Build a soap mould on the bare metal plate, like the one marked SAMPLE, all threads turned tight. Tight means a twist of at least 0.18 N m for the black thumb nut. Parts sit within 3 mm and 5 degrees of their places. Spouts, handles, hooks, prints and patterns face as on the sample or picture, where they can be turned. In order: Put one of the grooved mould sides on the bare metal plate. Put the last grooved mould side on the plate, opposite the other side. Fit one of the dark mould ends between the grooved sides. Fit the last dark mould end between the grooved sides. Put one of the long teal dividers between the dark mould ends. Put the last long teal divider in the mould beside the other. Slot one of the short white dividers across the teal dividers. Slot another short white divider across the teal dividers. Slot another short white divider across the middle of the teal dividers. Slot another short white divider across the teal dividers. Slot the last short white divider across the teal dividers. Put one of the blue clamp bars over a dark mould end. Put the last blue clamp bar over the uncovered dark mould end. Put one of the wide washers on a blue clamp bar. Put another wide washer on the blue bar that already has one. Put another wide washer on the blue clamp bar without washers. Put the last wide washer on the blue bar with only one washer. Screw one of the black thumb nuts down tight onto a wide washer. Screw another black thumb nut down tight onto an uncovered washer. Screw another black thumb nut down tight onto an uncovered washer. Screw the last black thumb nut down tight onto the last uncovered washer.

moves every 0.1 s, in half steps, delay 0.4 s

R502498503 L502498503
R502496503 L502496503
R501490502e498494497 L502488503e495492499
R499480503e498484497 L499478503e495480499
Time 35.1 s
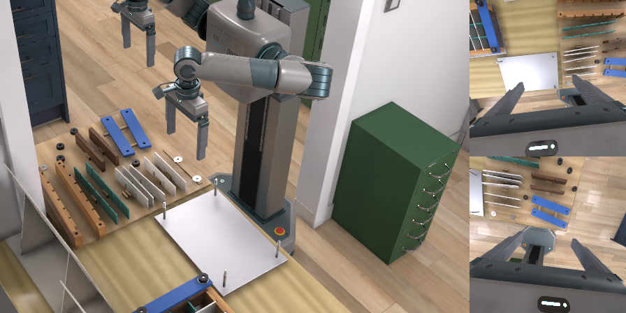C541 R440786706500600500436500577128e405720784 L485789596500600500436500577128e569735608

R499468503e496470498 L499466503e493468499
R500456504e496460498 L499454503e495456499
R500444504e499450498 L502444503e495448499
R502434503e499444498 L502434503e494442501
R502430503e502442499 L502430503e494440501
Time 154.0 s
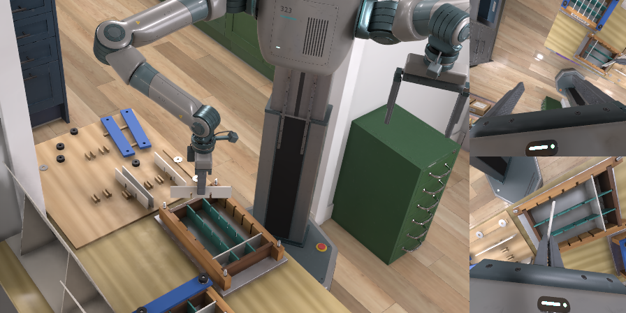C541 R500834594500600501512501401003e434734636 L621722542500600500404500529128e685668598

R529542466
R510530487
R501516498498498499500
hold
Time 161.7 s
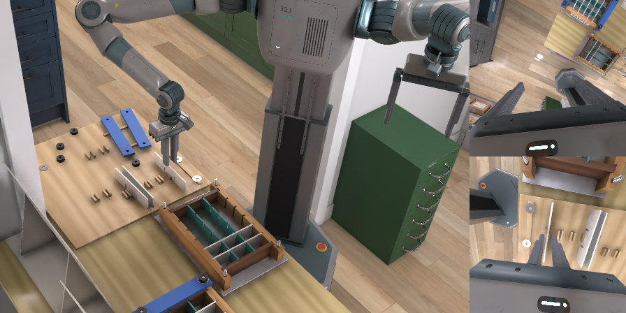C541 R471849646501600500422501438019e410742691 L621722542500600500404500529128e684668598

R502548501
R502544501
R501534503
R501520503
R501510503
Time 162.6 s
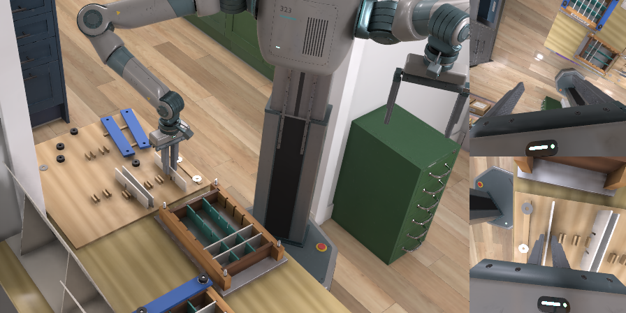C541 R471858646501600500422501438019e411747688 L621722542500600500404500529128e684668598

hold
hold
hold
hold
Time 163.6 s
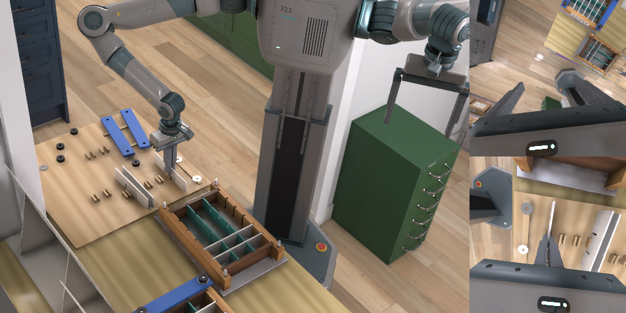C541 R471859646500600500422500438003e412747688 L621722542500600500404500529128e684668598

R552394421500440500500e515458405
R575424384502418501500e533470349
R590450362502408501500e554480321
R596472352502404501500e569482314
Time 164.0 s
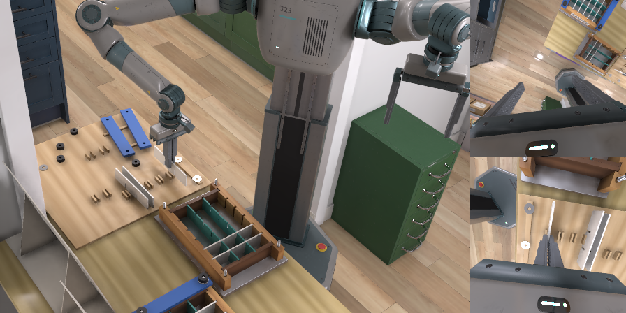C541 R471849645500600500422500437003e410743690 L621722542500600500404500529128e684668598

R599484351500402500500e583486322
R599494351498402499500e592486334
R598500353498402499500
R598508353498404499500
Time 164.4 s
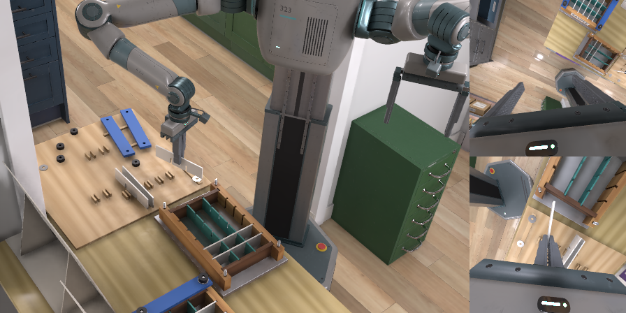C541 R480836630500600500451500413003e414737672 L621722542500600500404500529128e684668598

R595516354498404499500
R587532368498412499500
R572544389497424498500
R549548427497448498500
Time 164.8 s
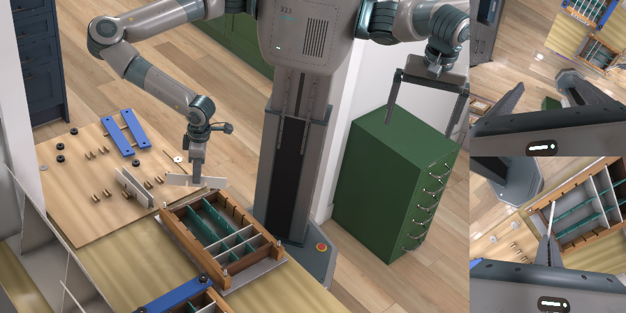C541 R496834606500600501502501400003e427735644 L621722542500600500404500529128e685668598

R526544459
R508530486
R501516498
hold
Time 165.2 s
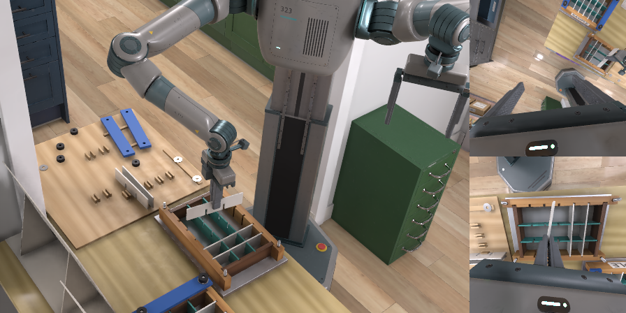C541 R509837586499600502545502411003e445736626 L621722542500600500404500529128e685668598

hold
hold
hold
hold
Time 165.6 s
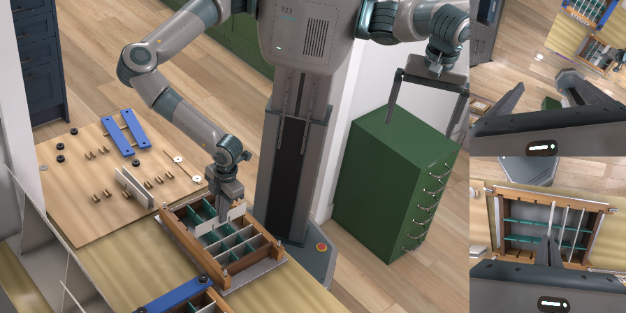C541 R514844579500600500560500420003e450740622 L621722542500600500404500529128e685668598

R497498505
hold
hold
hold
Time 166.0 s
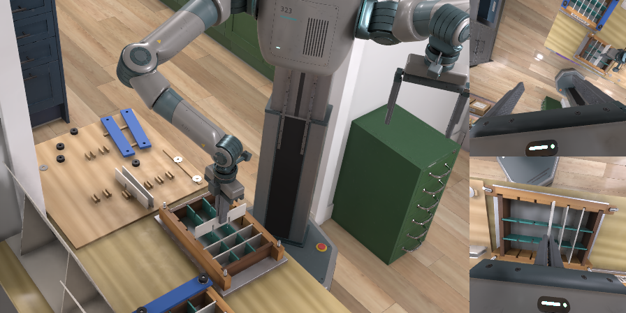C541 R514845579500600500560500420003e450740622 L621722542500600500404500529128e685668598

hold
R499500502498498499500
R499502502
R499504502
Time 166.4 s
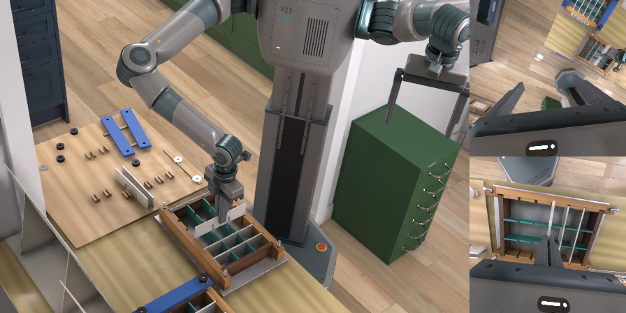C541 R513845579500600500560500420003e450740622 L621722542500600500404500529128e685668598

R498504503500500500500
R498506503502500501500
R498508503
R501508503
R499506502
R499504502
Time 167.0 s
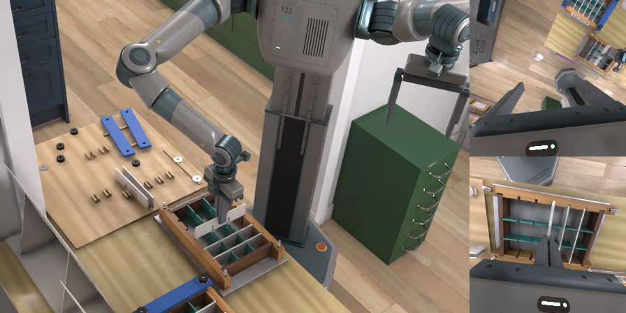C541 R513845579500600500560499420003e449741623 L621722542500600500404500529128e685668598

Re504500498
hold
hold
hold
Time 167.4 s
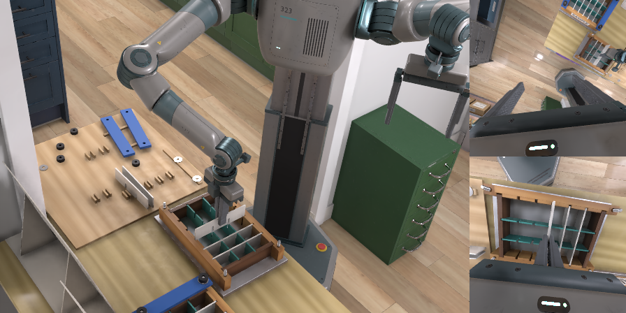C541 R513846579500600501560500420003e450742622 L621722542500600500404500529128e685668598

R498510503
R498522503
R500536504
R499540502
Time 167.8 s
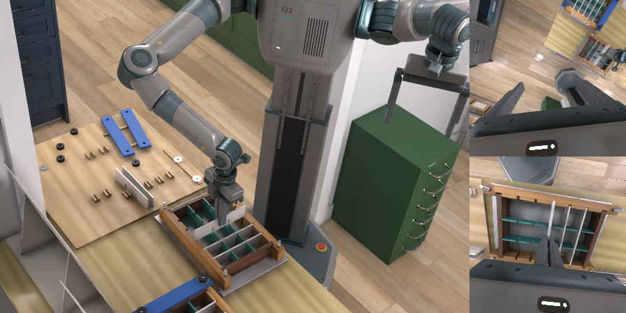C541 R513847579500600500560500420003e450742622 L621722542500600500404500529128e685668598

R501540503
R500538504
R500530504
R499522502
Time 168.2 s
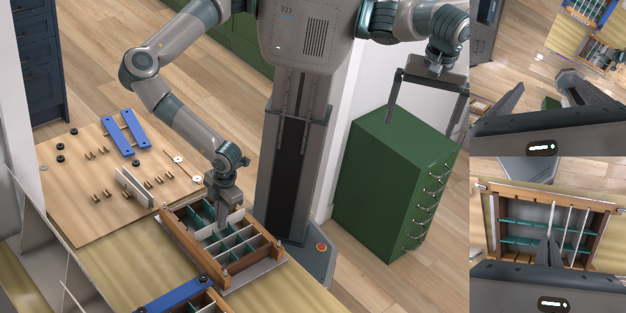C541 R513851579500600501560500420003e451743622 L621722542500600500404500529128e685668598

R499512502
hold
hold
R499498502
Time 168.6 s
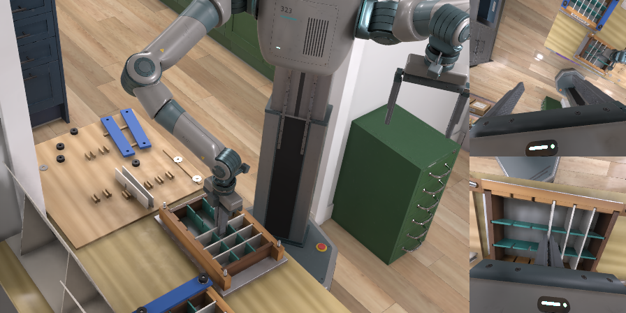C541 R513857579500600501560500420003e452748622 L621722542500600500404500529128e685668598

hold
hold
hold
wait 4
R499498502500500500513
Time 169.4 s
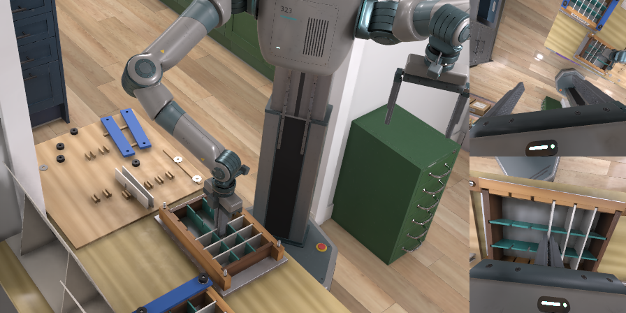C541 R513858579500600500560500420003e453749622 L621722542500600500404500529128e685668598

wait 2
R498488503
R498472503
R491444508
R482416515500500500494
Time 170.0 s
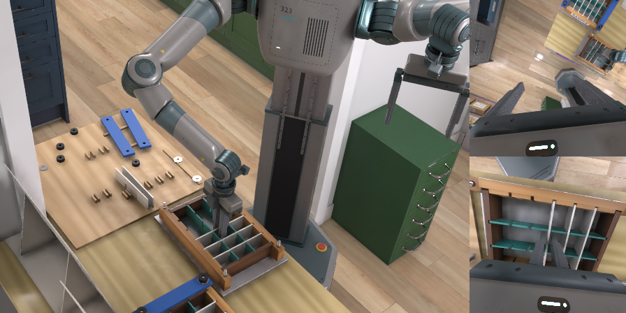C541 R513858579500600501560501420016e453749622 L621722542500600500404500529128e685668598

R452410532500518500500
R413422556500546500500e413448563
R382448578500570500500e394464594
R362468589500584500500e389478614
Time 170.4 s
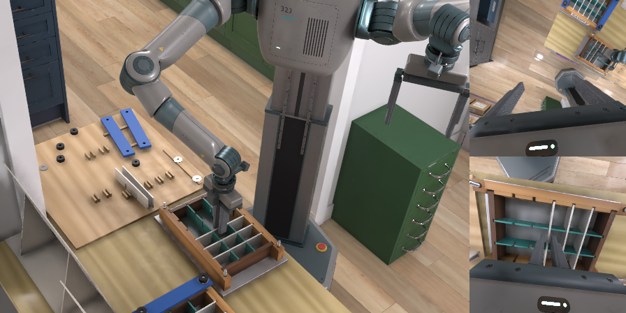C541 R513853579500600500560500420016e452747622 L621722542500600500404500529128e685668598

R357480593500590500500e394486626
R355488592500592500500e399490636
R354496594501592498500e410492642
R354502594500592500500e420492645
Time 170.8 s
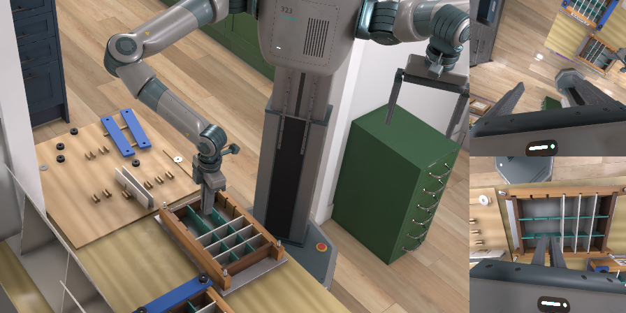C541 R500841587500600500539500408010e440738631 L621722542500600500404500529128e685668598

R354506594502592501500
R357512593502590501500
R361520591502588501500
R368528586500584500500
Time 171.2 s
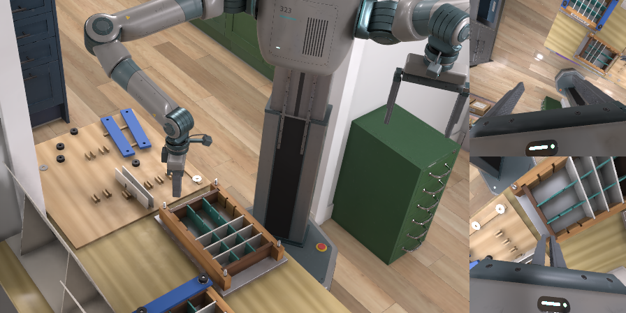C541 R477840602500600500490500401010e422736652 L621722542500600500404500529128e685668598

R390536571500568500500
R425540551500546500500
R458534529
R483522513
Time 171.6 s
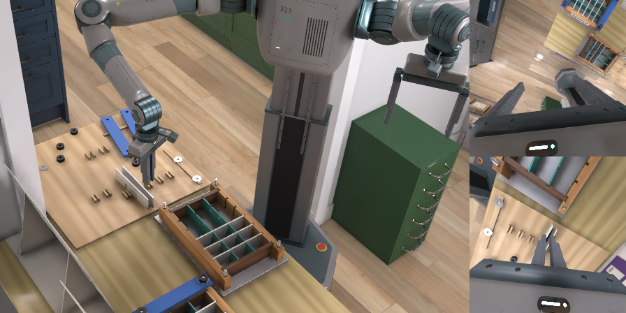C541 R454842616500600500444500417010e412735676 L621722542500600500404500529128e685668598

hold
hold
hold
hold
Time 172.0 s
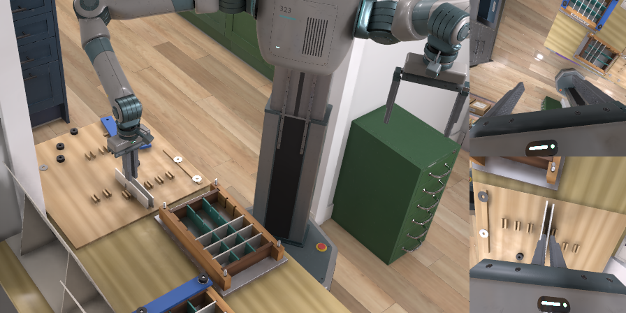C541 R442848624501600500425501434010e409737690 L621721542500600500404500529128e684668598

hold
hold
R503498499
hold
R504498500
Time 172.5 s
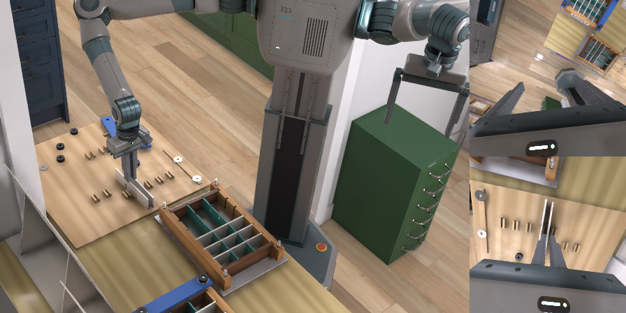C541 R441849624501600500424500435010e409737690 L621722542500600500404500529128e684668598

hold
hold
hold
R502500501
